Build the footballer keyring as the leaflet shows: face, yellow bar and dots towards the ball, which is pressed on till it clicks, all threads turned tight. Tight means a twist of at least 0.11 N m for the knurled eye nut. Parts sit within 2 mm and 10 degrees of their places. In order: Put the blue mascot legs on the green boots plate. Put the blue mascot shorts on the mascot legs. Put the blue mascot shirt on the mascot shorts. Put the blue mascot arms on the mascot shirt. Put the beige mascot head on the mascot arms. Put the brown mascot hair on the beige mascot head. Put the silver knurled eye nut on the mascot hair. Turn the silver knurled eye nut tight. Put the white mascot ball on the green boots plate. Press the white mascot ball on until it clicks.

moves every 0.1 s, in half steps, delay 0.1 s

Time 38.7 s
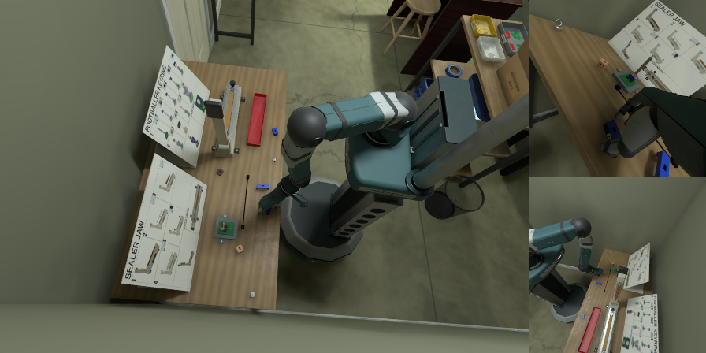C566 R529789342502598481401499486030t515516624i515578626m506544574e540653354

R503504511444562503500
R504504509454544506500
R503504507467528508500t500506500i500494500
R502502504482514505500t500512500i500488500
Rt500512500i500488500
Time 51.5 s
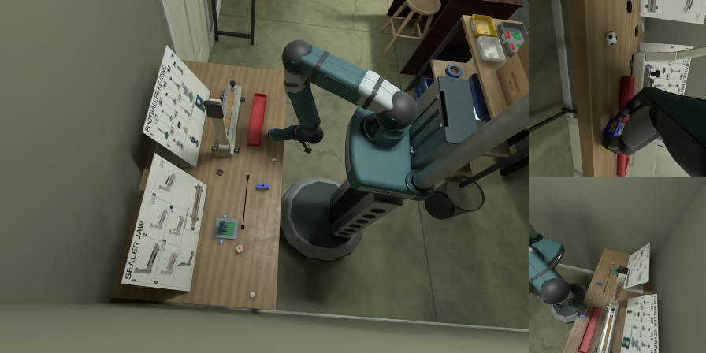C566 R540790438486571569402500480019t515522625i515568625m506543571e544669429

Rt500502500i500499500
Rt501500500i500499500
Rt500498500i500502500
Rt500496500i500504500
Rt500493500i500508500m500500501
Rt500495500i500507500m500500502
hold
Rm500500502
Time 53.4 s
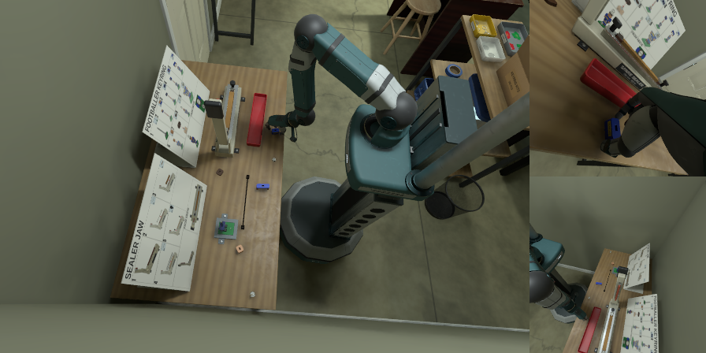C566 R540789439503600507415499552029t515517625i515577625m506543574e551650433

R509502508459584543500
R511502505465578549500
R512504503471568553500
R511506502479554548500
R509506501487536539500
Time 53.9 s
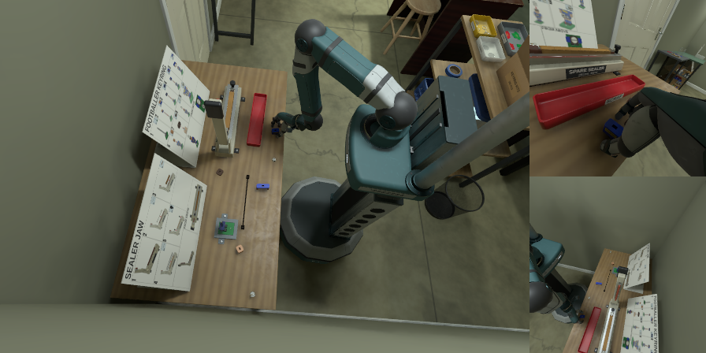C566 R541789440453587486472500596029t515517625i515577625m506543574e553662440

R507502500494520525500t500513500i500488500
R503500499498508511500
Rt500513500i500488500
Rt500502499i500498499
Rt501502499i501497499m500500499
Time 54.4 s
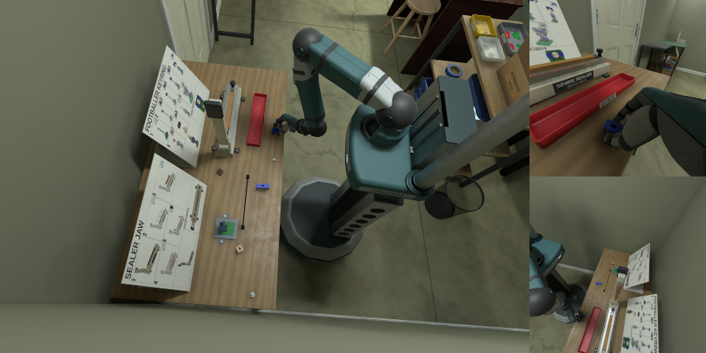C566 R541789440443581489481500598010t515529625i515565625m506543574e553667441

Rt500504500i500495500m500500501
Rt500503500i500498501
Rt500504500
Rt500502499i500499499m500500499
Rt500501499m500500498
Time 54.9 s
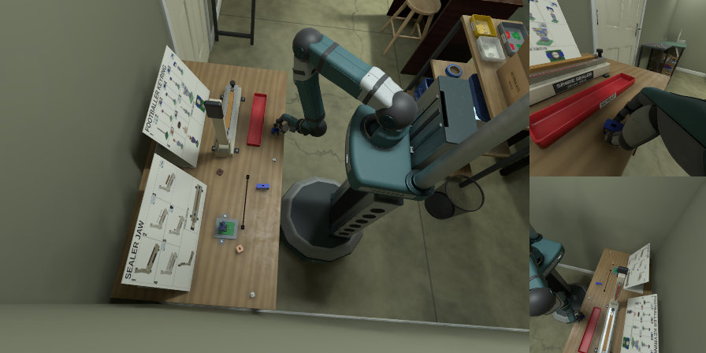C566 R541789440443581489481500598008t515531625i515564626m506543574e553667441

R499500502500496496500t500503499i500495499m500500497
R497500501504488486500
R494498501507478474500i500497500m500500498
R494498501510470466500
R494498501510470469500
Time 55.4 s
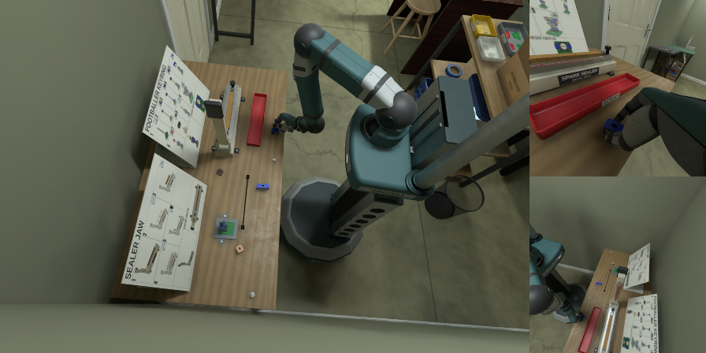C566 R541789440459590486467500594007t515531624i515563626m506543571e553660440

R496500500509474478500
R497500498507482485500
R498500499
hold
hold
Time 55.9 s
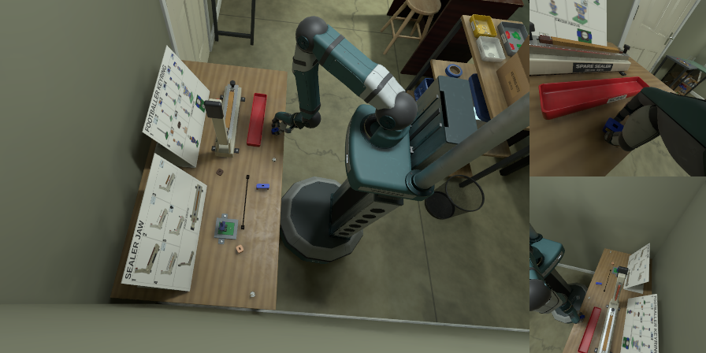C566 R541789440472595486455500589007t515531624i515563626m506543571e554656439

R500480500t500507499i501493498m500500498
R498458496m500500497
R493436481500494500500i501492498m500500497
R484426462500488500500t500507498i501493498m500500497
R470426439499482502500m500500497
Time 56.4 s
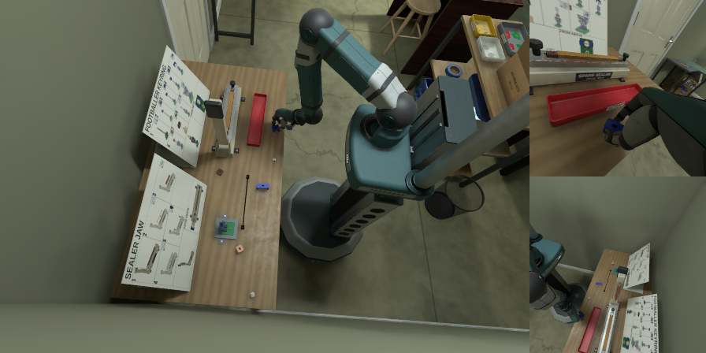C566 R539777436472595485451500587007t515531625i515562625m507544568e554643433

R458434420499474502500
R449446409499470502500
R441456402499468502500t501507498m500501499
R436466399497466501500
R434472397497468501500
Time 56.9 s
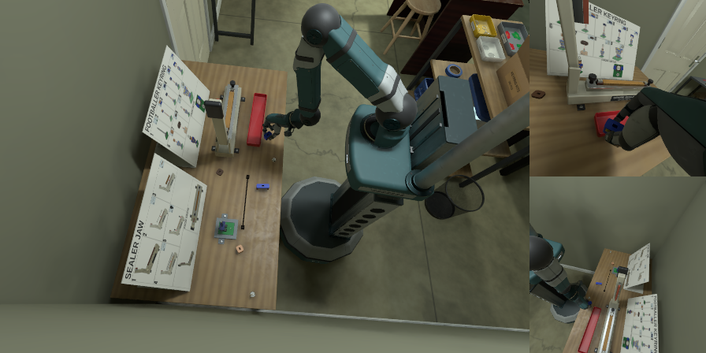C566 R526764413477595477430500571007t515532624i515562625m507544565e550628411

R433478396496468502500
R432482394496470502500
R435486393497470501500
R436488391497472501500
R439490391496472502500
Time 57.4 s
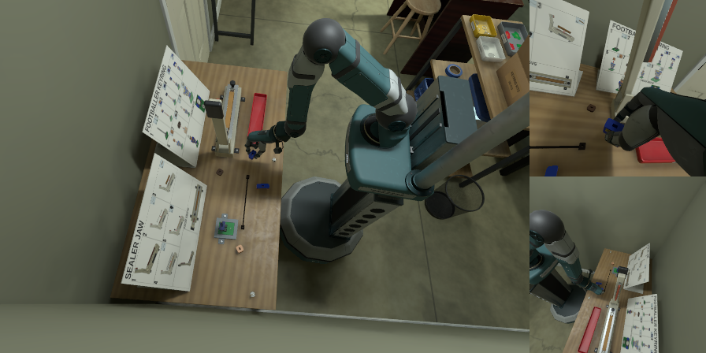C566 R509759386483594470413500550007t515532624i515562625m507544565e549623391

R441492387498474503500
R444494387497474501500
R446494386497476501500
R449494385497478501500
R455496384497478501500
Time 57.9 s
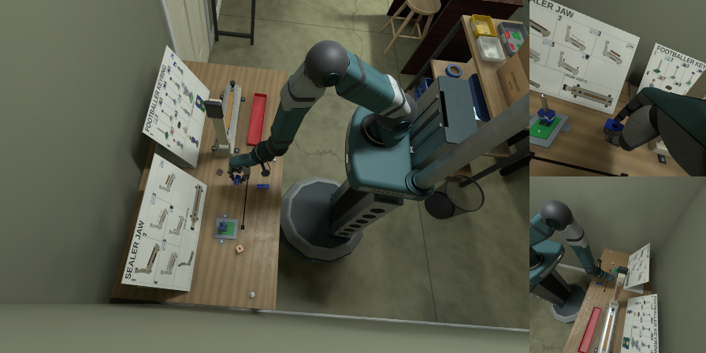C566 R496757361489593466405500531007t515532624i515562625m507544565e549623377

R457498384497480501500
R460500387497480501500
R465500398499482502500
R472500414499486502500
R479500435499490502500
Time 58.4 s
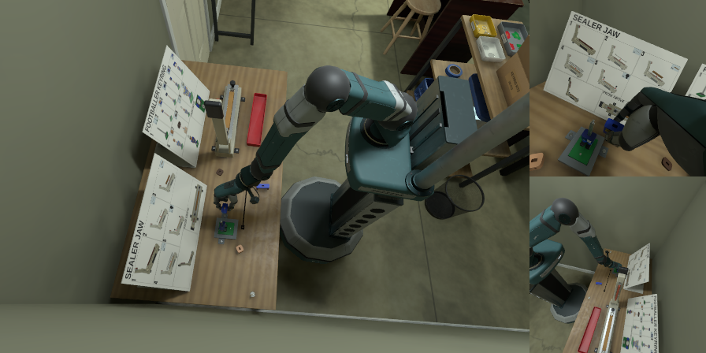C566 R486757333495593464401500513007t515532624i515562625m507544565e549627363

R487500457499494502500
R493500477
hold
R501498498500500500500
hold
